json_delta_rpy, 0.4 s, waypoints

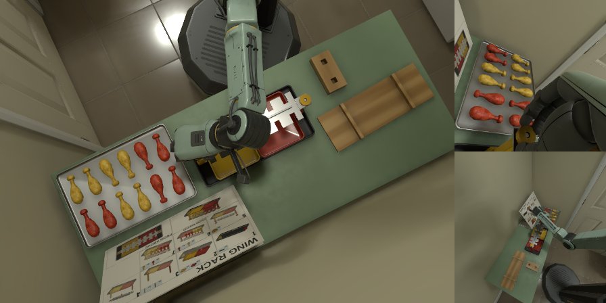R 640 77 1014, 0 0 -100, 32 -95 1, 21, tips 19 36 148, 31 77 150, 8 77 149, -14 51 67. Base. Camera 720 199 2028, -11 -5 -99, -31 95 -1

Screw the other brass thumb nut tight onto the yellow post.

{"arm": {"position": {"x": 0.0, "y": -0.2, "z": 0.0}, "rotation": {"roll": 0.3, "pitch": 0.1, "yaw": 7.7}, "grip": 0.17, "thumb": {"thumb_x": -0.8, "thumb_y": -0.2, "thumb_z": 0.1}, "index": {"index_x": 0.0, "index_y": 1.0, "index_z": 0.0}, "middle": {"middle_x": 0.0, "middle_y": 0.9, "middle_z": 0.0}, "ring": {"ring_x": 0.0, "ring_y": -0.8, "ring_z": 0.5}}}
